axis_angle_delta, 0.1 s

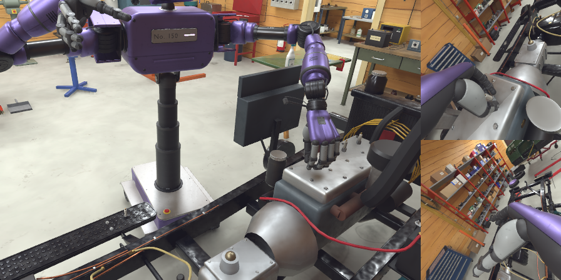R 624 -459 1492, 85 45 -27, 43 -89 -14, 168, tips 26 -19 216, 37 182 218, 7 183 219, -22 184 213, -49 181 180. L 910 356 901, -1 2 -100, -93 38 2, 25, tips 27 -56 217, 37 -107 219, 7 -108 219, -22 -109 213, -48 -113 191. Camera 1799 -674 1677, -77 43 -47, 46 88 5

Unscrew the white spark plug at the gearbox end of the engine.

right position: -0.1 0.0 0.0; rotation: -0.01 -0.45 -0.89 0.1; thumb: 0.0 0.0 0.0; index: 0.0 0.0 0.0; middle: 0.0 0.0 0.0; ring: 0.0 0.0 0.0
left position: 0.1 0.2 0.2; rotation: -0.09 -0.05 -0.99 8.3; gripper: 2.6; thumb: 0.0 -0.1 0.0; index: 0.0 0.0 0.0; middle: 0.0 0.0 0.0
